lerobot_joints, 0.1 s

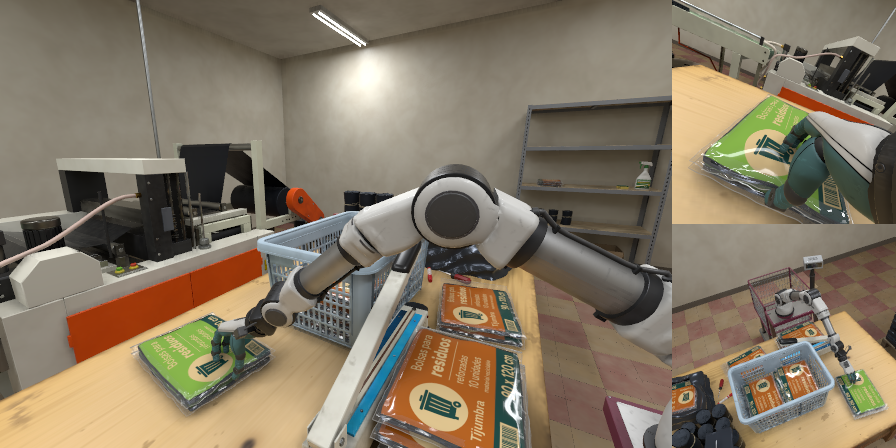R joints -13 56 -8 77 -13 -1 38, 1095 39 42, 20 18 -96, 97 -16 17, 67, tips 15 5 124, 21 76 125, 4 98 125, -12 89 122. Camera 563 427 514, 50 -84 -23, -86 -51 -1
{"j1.pos": -13.4, "j2.pos": 56.1, "j3.pos": -7.7, "j4.pos": 76.6, "j5.pos": -13.1, "j6.pos": -0.6, "j7.pos": 37.6, "grip.pos": 70, "thumb_x.pos": 15.4, "thumb_y.pos": 5.2, "thumb_z.pos": 123.8, "index_x.pos": 20.8, "index_y.pos": 76.3, "index_z.pos": 125.5, "middle_x.pos": 3.6, "middle_y.pos": 98.3, "middle_z.pos": 124.9, "ring_x.pos": -12.3, "ring_y.pos": 88.9, "ring_z.pos": 121.6}

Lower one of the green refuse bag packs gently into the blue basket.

{"j1.pos": -13.6, "j2.pos": 56.1, "j3.pos": -7.9, "j4.pos": 76.6, "j5.pos": -13.0, "j6.pos": -0.5, "j7.pos": 37.7, "grip.pos": 53, "thumb_x.pos": 15.5, "thumb_y.pos": 7.8, "thumb_z.pos": 123.9, "index_x.pos": 20.8, "index_y.pos": 71.3, "index_z.pos": 125.5, "middle_x.pos": 3.9, "middle_y.pos": 96.1, "middle_z.pos": 125.0, "ring_x.pos": -13.1, "ring_y.pos": 88.1, "ring_z.pos": 121.6}
